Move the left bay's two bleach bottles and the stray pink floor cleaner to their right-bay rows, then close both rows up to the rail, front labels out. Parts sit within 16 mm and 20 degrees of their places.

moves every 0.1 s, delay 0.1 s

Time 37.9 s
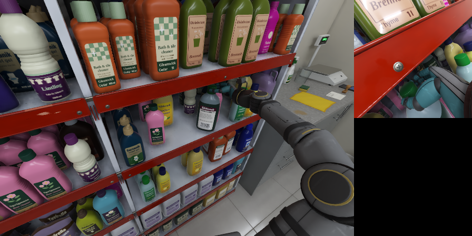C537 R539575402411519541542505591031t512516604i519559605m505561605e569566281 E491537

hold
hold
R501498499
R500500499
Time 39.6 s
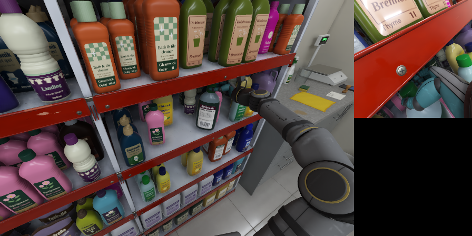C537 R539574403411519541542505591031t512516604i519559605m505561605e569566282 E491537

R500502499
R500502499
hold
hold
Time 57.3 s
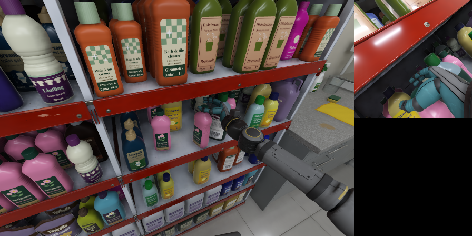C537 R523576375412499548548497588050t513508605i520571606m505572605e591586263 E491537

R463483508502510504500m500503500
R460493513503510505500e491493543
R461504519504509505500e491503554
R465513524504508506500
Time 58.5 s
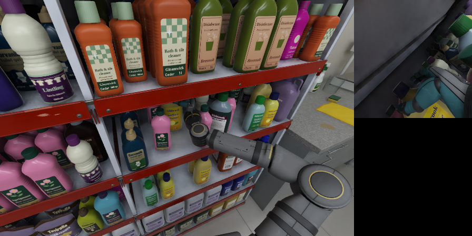C537 R500579392423486562563498577057t513504605i520574606m505575605e581586296 E491537

R500500503
R498499508499499500500
R495498515497499500500
R493497521495498500500
R490496523494498500500
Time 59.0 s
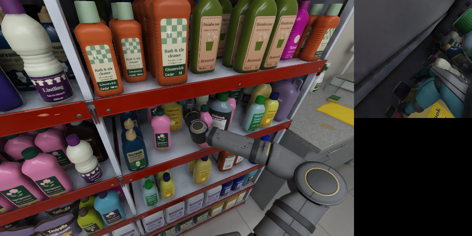C537 R498579397422488562562500578057t513504605i520574606m505575605e578585298 E491537

R488494521494497499500
R489494515495498499500
R492495509497499500500
R496497504498499500500
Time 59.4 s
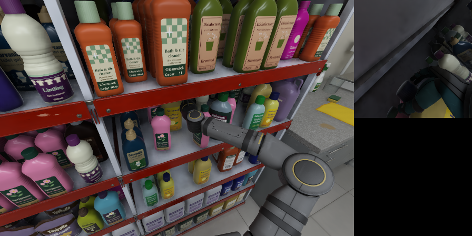C537 R494577403421492560560505580057t513504605i520574606m505575605e573581301 E491537

hold
hold
R500500500
Rt500501500i500498500m500497500
Rt500503500i500496500m500495500
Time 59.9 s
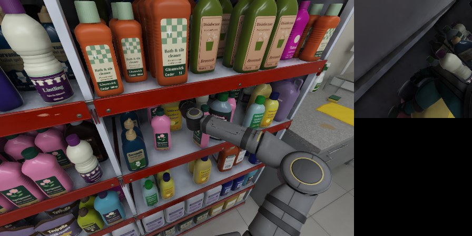C537 R494577403420493560560505580057t513504605i520574606m505574605e572581301 E491537

Rm500495500
Rt500503500i500496500m500495500
Rt500503500i500496500m500495500
Rt500503500i500496500m500495500
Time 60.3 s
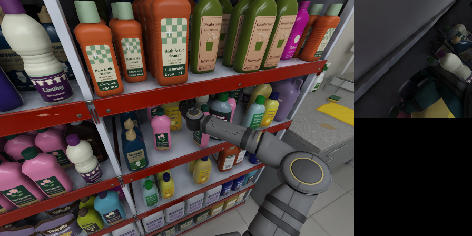C537 R494577403420493560560505580048t513508605i520569606m505568605e572581301 E491537

Rt500503500i500495500m500495500
Rt500504500i500495500m500495500
Rt500504500i500494500m500495500
Rt500504500i500494500m500495500
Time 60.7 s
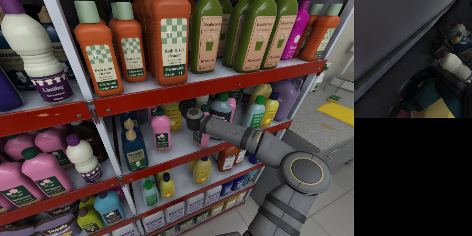C537 R494577403420493560560505580039t513511605i520563606m505562606e572581301 E491537

Rt500499500i500494500m500494500
Ri500494500m500500499
Rt500501499i500498499m500498499
Rt501516498i499494499m500493498
Rt502528494i499489497m500487496
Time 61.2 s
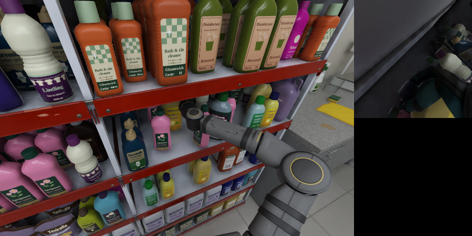C537 R494577403420493560560505580036t513510605i520558606m505560605e572581301 E491537

Rt503536489i498484494m499483493
R501499500i498483494
R501496500t503535489i498482494m499482493e501501501
R502493501t503533489
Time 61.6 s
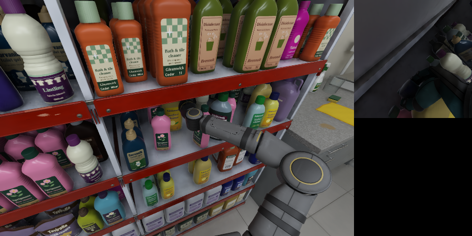C537 R494577403420493560559505580031t513514604i520557605m505559605e572581301 E491537

R502493502500501500500
R502493503500502500500
R502494505501504500500
R504495508501506500500
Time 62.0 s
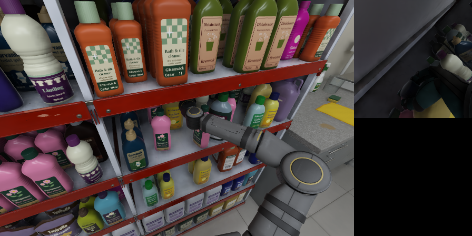C537 R494576404421493561561506579028t511515604i521555605m505558605e572580301 E491537

R505496512501508500500
R507496516500509500500
R508495520500511500500t506532489
R510495524500513500500
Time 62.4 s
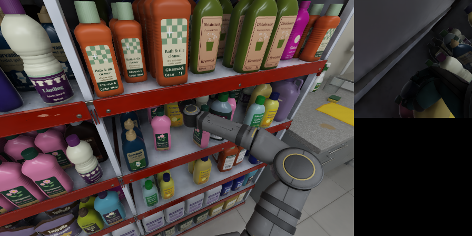C537 R496575410428493569568506573028t511515604i521555605m505558605e567580304 E491537

R512496527500515500500
R513498528500516500500
R512498527500515500500
R511497525501514500500
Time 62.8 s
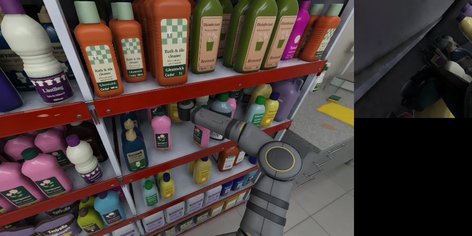C537 R501575420442493581581506559028t512516604i521555605m505558605e559581310 E491537

R510497522501512500500
R509498518500511500500
R507498514500509500500
R506499511500507500500t507532489i497484494m499482493
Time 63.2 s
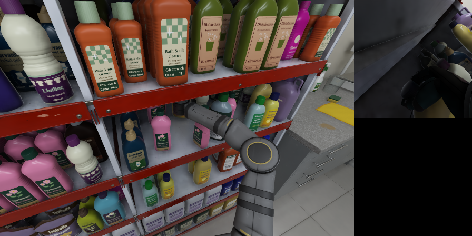C537 R505575429454493589589506546028t512516604i521555605m505558605e552584315 E491537

R504499507
R503499504500502500500
R502502501
R501505500500501500500
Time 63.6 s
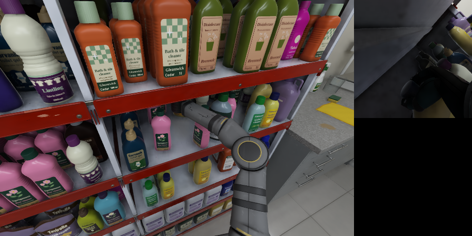C537 R506576432459493591591506542028t513516604i520555605m504558605e550585317 E491537

R501504499
hold
R501502499500500500500
hold
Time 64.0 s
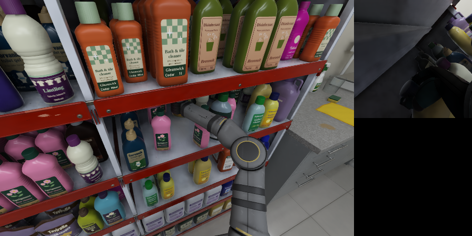C537 R506577432460493591591505541028t515515604i520555605m505558605e550586318 E491537

hold
R502503500t501525493i498488496m500487495
Rt500509499i499496499m500495499
Rt500499500i500501500m500501500
R501503500t500499500i500501500
Rt500499500i500501500m499502500
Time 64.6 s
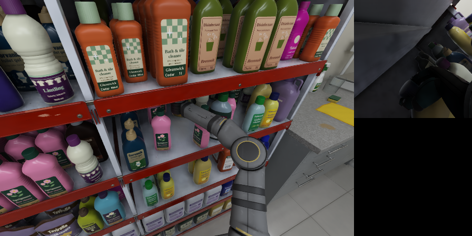C537 R506577432459492591591505541033t516513605i520557605m505559606e550586318 E491537

Rt499499500i500502500m499502500
Rt498497500i500507500m500506500
Rt497492499i500515499m500511499
Rt496489499i499516499m501512499
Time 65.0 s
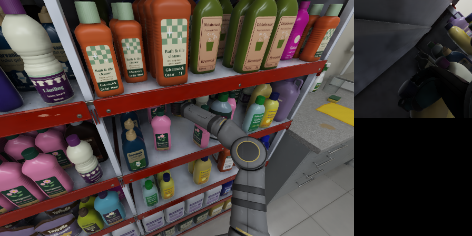C537 R506578432460493591591505541040t516510605i520562605m505564606e550586318 E491537

Rt498495500i500511500
Ri500504500
hold
R501500499t500502500i500499500
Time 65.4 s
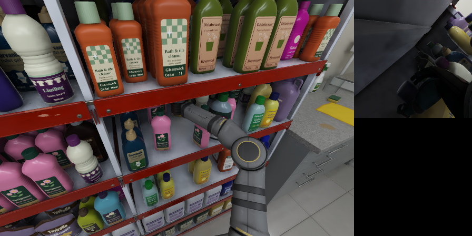C537 R506578432459493591591505541058t513503604i520575605m505574605e550586318 E491537

R502500495
R505500490500501499500
R507500481
R509500472500502498500t500504500i500496500m500497500
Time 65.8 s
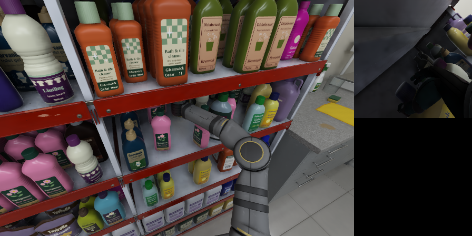C537 R508578429460493591591505540057t513504604i520574605m506574605e553584316 E491537

R509501459500504498500t500506500i500494500m500495500
R507503449500505497500
R502505442500506497500t500504500m500498500
R496506439500507498500t500513499i499493500m500494499
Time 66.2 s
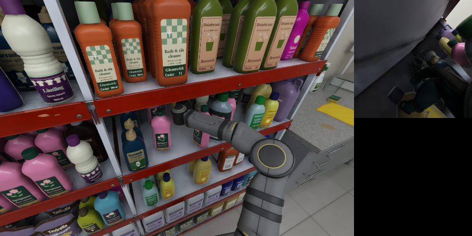C537 R510579411465494593594501535047t513510604i520569605m505570605e560577307 E491537

R491507438500509498500t500504500i500498500m500498500
R489508439500509499500t500498500i500501500
R491508443500509499500
R496506447500509499500i500502500m500501500
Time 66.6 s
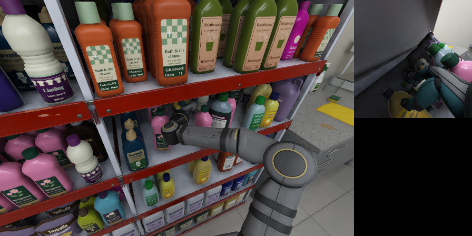C537 R507582389475494597597500526042t513512604i520568605m505567605e560570299 E491537

R505503449499509500500e502492486
R514500450498509500500e507491478
R528498454497509501500e513488466
R538498460496509501500e520491460
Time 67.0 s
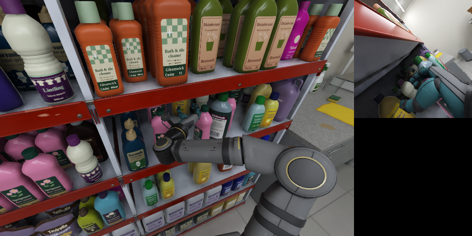C537 R512582370485496599599500515045t513511604i520568605m505568605e562566291 E491537

R543498469496508501500e525497460
R542498477496507501500e528506466
R533498486497505501500e523508477
R523499492498503501500
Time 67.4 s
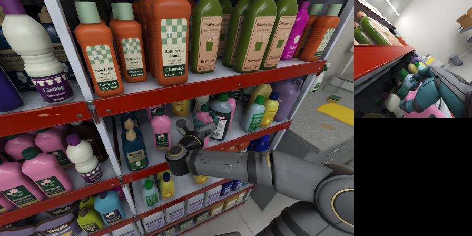C537 R527582361493501600600501507045t513511604i520568605m505568605e572567279 E491537

R511499497
hold
hold
R501500501
hold
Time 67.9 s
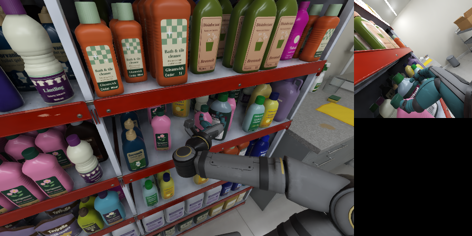C537 R529582360494501600600502506045t513511604i520568605m505568605e574568277 E491537

hold
R500500504500499500500
R499501509500497500500
R499502517501494500500
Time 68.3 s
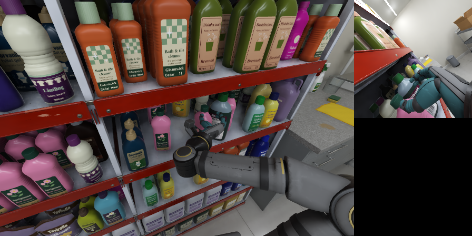C537 R530582360494501600600502506045t513511604i520568605m505568605e574568277 E491537

R499504523502492500500
R499504528503491500500e503504504
R497504528503490500500
R497503523502492500500
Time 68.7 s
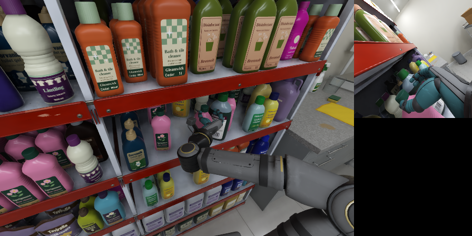C537 R529583369484499599599502516045t513511604i520568605m505568605e574569278 E491537

R498502516501495501500
hold
R499501503500499500500
R500500501
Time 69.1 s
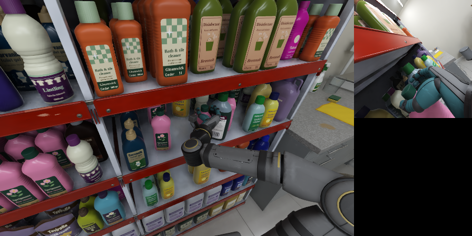C537 R528584374478497598598502522045t513511604i520568605m506568605e574569279 E491537

hold
hold
Rt500503500i500497500m500498500
Rt500505500i500495500m500495500
Rt500505500i500495500
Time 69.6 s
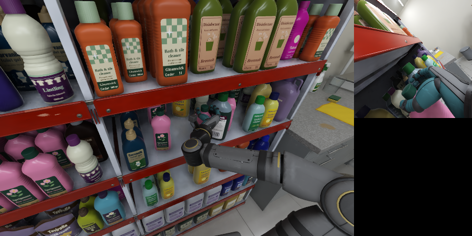C537 R528584374478497598598502522041t513512604i520566605m505566605e574569279 E491537

Rt500505500i500495500m500496500
Rt500504500i500496500m500496500
Rt500504500i500496500m500496500
Rt500503500i500496500m500496500
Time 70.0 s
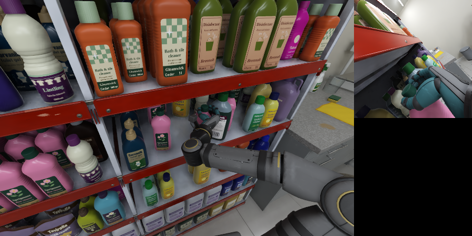C537 R528584374478497598598502522031t513517604i520560605m505561605e574569279 E491537

Rt500501500i500496500m500496500
Rt500499500i500496500m500496500
Rt500502500i500499500m500499500
Rt500510498i500497499m500498499
Rt501518496i499495498m500495498
Rt501518495i499493498m500493497
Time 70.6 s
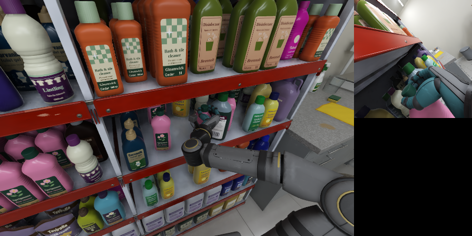C537 R528584374478497597598502522026t513519604i520558605m506558605e574569279 E491537

R501496501t501518495i499491498m499492497
R501493501
R501493500t502516496
R500495500
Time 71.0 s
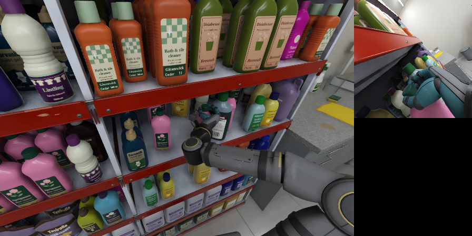C537 R528582374478497598598502522025t511520604i520557605m505558605e574569278 E491537

hold
Rt505517495i499492498m500491497
hold
R500499500
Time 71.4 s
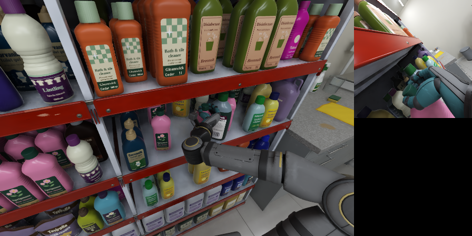C537 R528582374478497598598502522025t511520604i520557605m505558605e574569278 E491537

R499499501501498500500
R497499502500497500500
R494499505500494500500
R490498507500491500500
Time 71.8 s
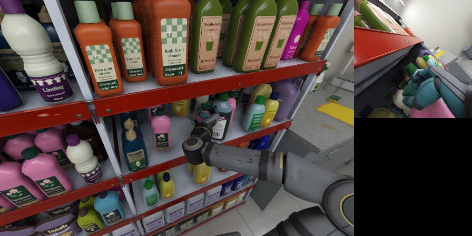C537 R526582375474497597597502526025t512520604i520557605m505558605e575570278 E491537

R486498510500486500500e510509503
R482499512500483500500e512511503
R480499513500481500500e512513504
R478500514500479500500
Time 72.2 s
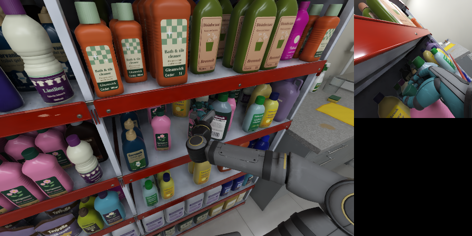C537 R519582379456497590590502544025t512520604i520557605m505558605e578573279 E491537

R478499513500478501500
R478499512500478500500
R478499512500478500500
R477499513500479500500
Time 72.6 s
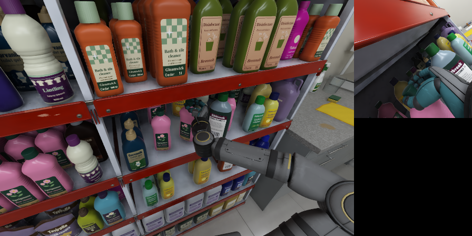C537 R510582383433497575575502567025t512520604i520557605m505558605e582578281 E491537

R477499515500480500500t505517496m500492498
R478499517500483500500
R480500519500486500500
R481500520500488500500
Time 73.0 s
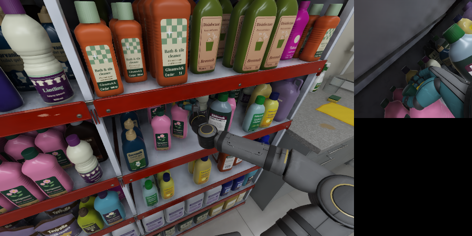C537 R502582388419497558558502581025t513520604i520557605m505557605e582582288 E491537

R482499522500490500500
R482499522500490500500
R479498522500488501500
R477498521500485501500
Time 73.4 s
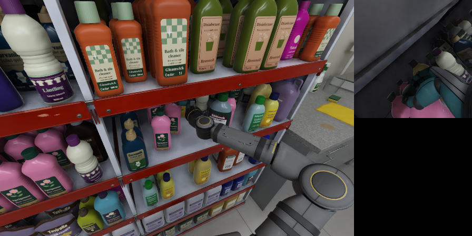C537 R494582396411497546546502589025t513520604i520557605m505557605e579585296 E491537

R477498518500483500500
R479498514500481500500
R483497510500481500500
R487498507500482501500
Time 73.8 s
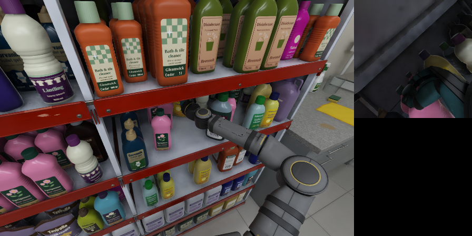C537 R486582401403497524524502597025t513520604i520557605m505557605e576589304 E491537

R490498506500484500500
R491499505500486500500
R491498505500489500500
R492498505500492501500
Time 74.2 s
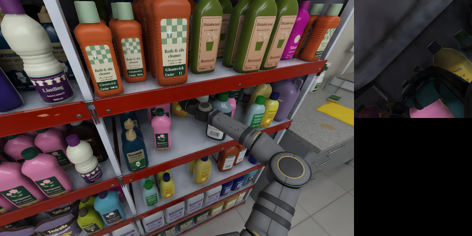C537 R482582403400497506506502600025t513520604i520557605m505557605e572592310 E491537

R494498504500495501500
R496499502
R498503501500499500500
R499506500
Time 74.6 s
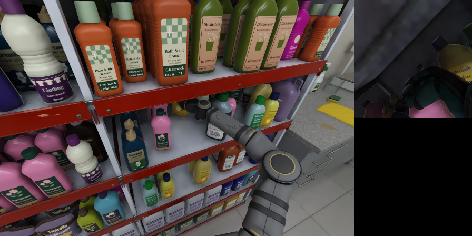C537 R480582404400496501501502600025t513520604i520557605m505557605e570593312 E491537

R500505500
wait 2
R500501500
hold
R500501500t502513497i499493499m500494498
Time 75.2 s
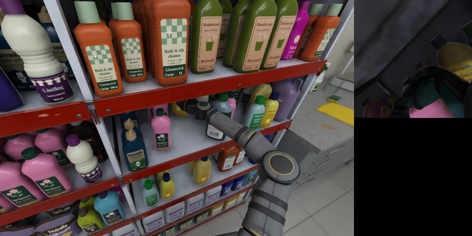C537 R480584404400496501501502600025t514519604i520557605m505557605e570595313 E491537

Rt500505499i500498499m500498499
Rt500499500i500501500m500501500
Rt500499500m500501500
Rt500498500i500502500m500502500
Rt500498500i500503500m500503500
Rt499495500i500506500m500506500
Rt499492500i500508500m500508500
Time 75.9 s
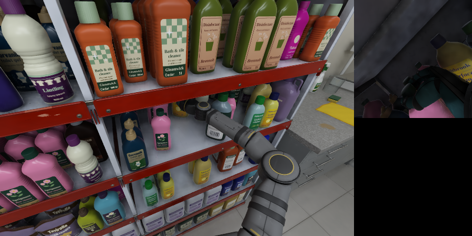C537 R480584404400496501501502600033t514515605i520561605m505562605e570595312 E491537

Rt499492500
Rt499496500
Rt499500500
Rt500502500
R501499500
R504498500500501498500
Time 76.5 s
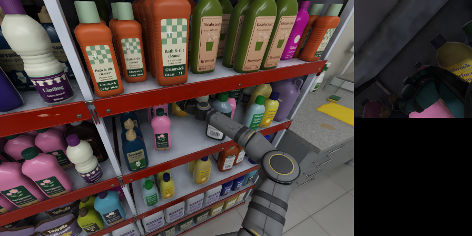C537 R480584404400496501501502600045t513510605i520567605m505568605e570595312 E491537

R508496499500503496500
R516493496500505493500
R522493491500506491500t500502500i500498500m500498500
R526498482501508492500t500504500i499498500
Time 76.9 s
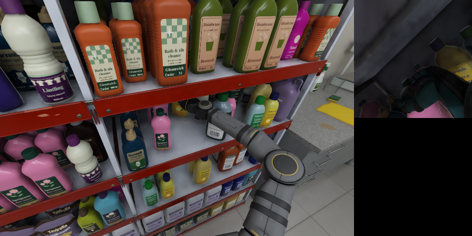C537 R484583403400502506506502600044t513511605i520567605m505568605e572588307 E491537

R526506472501509495500t500502500i500498500
R522511463502511499500t500506500i500497500m500497500
R517511456502513503500t499500500i500499500m500499500
R511507450502515505500t500499500i500501500
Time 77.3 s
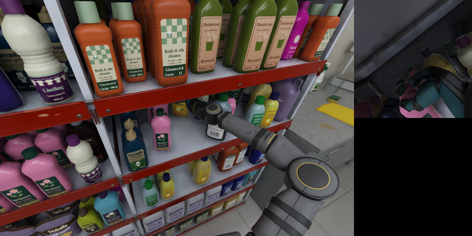C537 R493585393402507519519500598037t513515605i520565605m505565605e582585294 E491537

R506501447502516506500t500498500i500501500m500501500
R500497451501516505500
R495496459501514505500e504493478
R493498472500511504500e500494489
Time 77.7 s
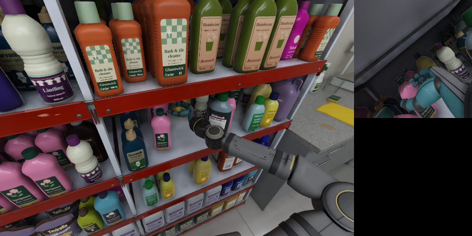C537 R495585375408500538538500592039t513513605i520565605m505565605e587584281 E491537

R494498483500507503500
R497499492500504501500
R498499497
hold
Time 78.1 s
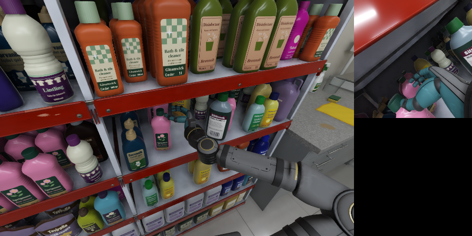C537 R493585369412498547547501588039t513513605i520565605m505565605e586583280 E491537

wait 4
R500500501
hold
hold
R499499499500501500500
R496499496500503501500
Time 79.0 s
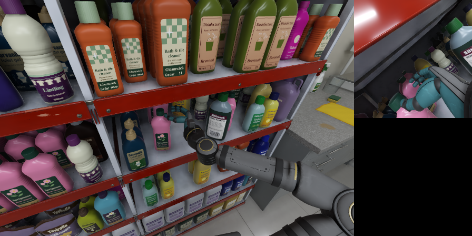C537 R493585369412498547547500588039t513513605i520565605m505565605e586583280 E491537

R491498493500506502500
R487497492501509502500
R483498495501510503500
R481499500501510503500
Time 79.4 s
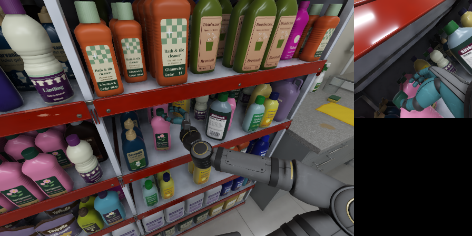C537 R490584367416496554554501584040t513513605i520565605m505566605e582578283 E491537

R484499504501507502500
R489500505500505501500
R495500503
hold
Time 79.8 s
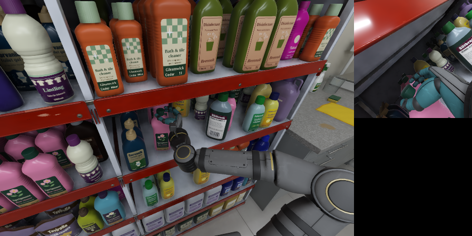C537 R485584368421493561561502579040t513513605i520565605m505566605e575574288 E491537

hold
hold
Rt500506500i500495500m500495500
hold
Ri500495500m500495500
